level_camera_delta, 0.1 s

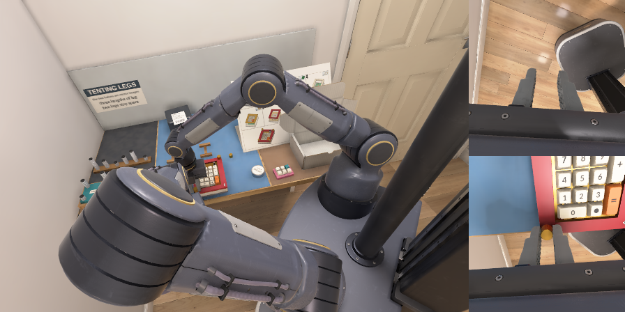R -209 683 522, 0 100 0, 98 0 18, 15. L -181 615 324, 0 100 0, 90 0 43, 27. Base. Camera 1590, -7 71 70, 100 10 0

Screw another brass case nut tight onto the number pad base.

R500500500501564501493 L500500500 B500500500
